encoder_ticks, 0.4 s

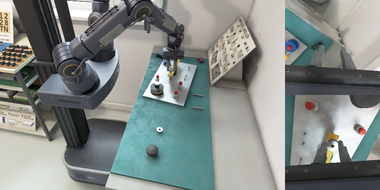R joints -32 64 8 75 -29 56 -46, 469 116 96, 0 0 -100, -98 -20 0, 25. L joints -13 1 -47 121 -21 49 8, 290 401 190, 0 0 -100, -48 87 0, 38. Torso joints 529. Base. Camera 461 -833 714, -12 74 -66, 99 16 0
1688,2780,2144,2906,1721,2687,1526,25,1895,2064,1516,3420,1809,2606,2143,38,529,0,0,2048

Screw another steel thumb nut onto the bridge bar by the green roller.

1690,2785,2143,2907,1719,2682,1526,0,1895,2064,1516,3420,1809,2606,2143,38,529,0,0,2048
